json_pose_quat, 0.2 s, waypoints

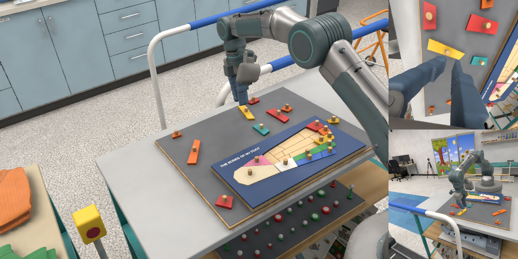R 698 -39 875, -23 3 -97, -96 14 24, 17. Base. Camera -133 571 1508, 73 -36 -58, -51 -85 -11
{"arm": {"position": [0.698, -0.039, 0.875], "rotation": [0.077, 0.651, -0.749, -0.090], "gripper": 0.017}, "base": [0.000, 0.000, 0.000]}

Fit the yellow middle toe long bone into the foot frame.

{"arm": {"position": [0.704, -0.037, 0.869], "rotation": [0.079, 0.657, -0.745, -0.088]}}
